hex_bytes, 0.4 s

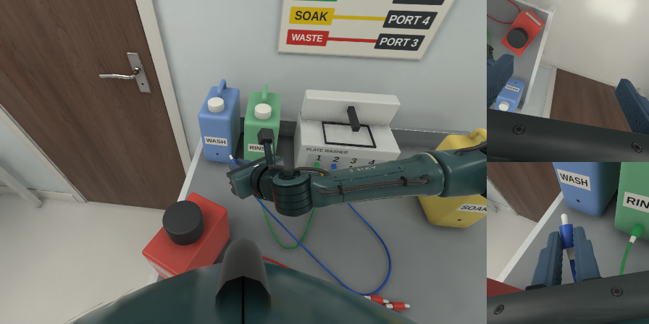R -15 424 372, -45 51 73, 86 2 51, 14. L -286 -36 98, 0 100 0, -100 0 0, 110. Base. Head 0 48. Camera 580, 0 74 67, 100 0 0

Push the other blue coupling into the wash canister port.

8457E2A3E5CE54F964FF5800800800800800800000800800800800800
